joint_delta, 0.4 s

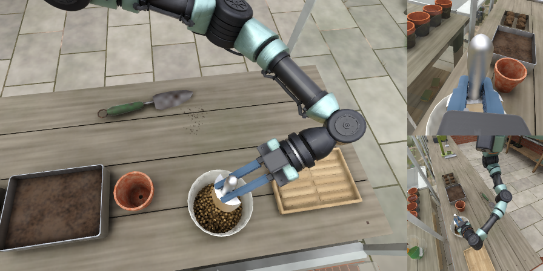R joints -41 72 84 60 45 98 -82, 480 -92 229, -45 -78 -43, -87 49 1, 17. Torso joints 694. Camera 504 -207 693, -25 36 -90, 80 60 2

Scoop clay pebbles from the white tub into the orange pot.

R502497499489497507506483
